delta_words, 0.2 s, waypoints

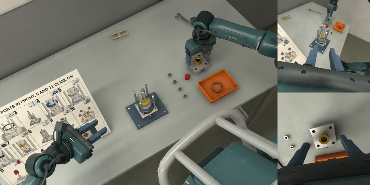R 142 954 665, -1 100 0, 88 1 48, 86. L -214 790 310, 58 47 66, 75 1 -66, 30. Base. Camera 1019, -10 88 47, 99 11 0

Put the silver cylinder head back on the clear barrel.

R down 6 away 2 tipaway 0 close 1 L near 1 tipaway 0 B499500500
